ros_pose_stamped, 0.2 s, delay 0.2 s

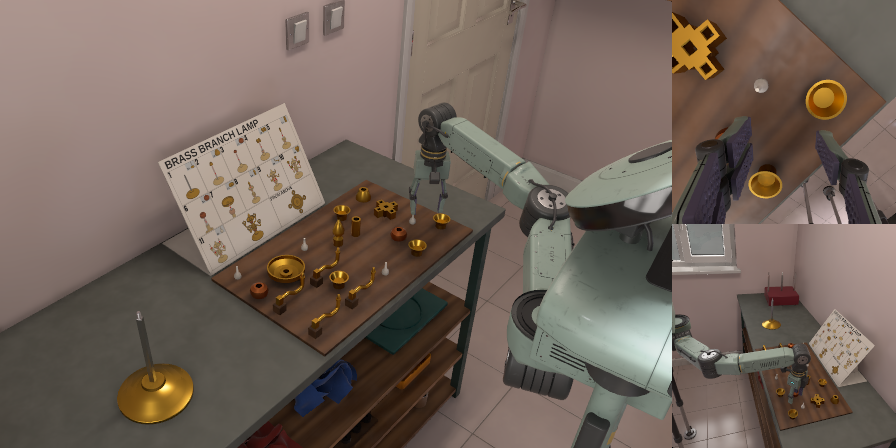R 688 -455 916, 0 2 -100, -84 -55 -1, 58. Base. Camera 67 857 1903, 46 -66 -59, -82 -58 2
pose: {position: {x: 0.6885, y: -0.4552, z: 0.9162}, orientation: {x: -0.880, y: 0.475, z: 0.006, w: 0.006}}
gripper: {position: 0.0578}
base: {forward: 0.0000, left: 0.0000, turn_left: 0.000}

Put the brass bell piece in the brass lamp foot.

pose: {position: {x: 0.7104, y: -0.4969, z: 0.8867}, orientation: {x: -0.865, y: 0.501, z: 0.001, w: -0.001}}
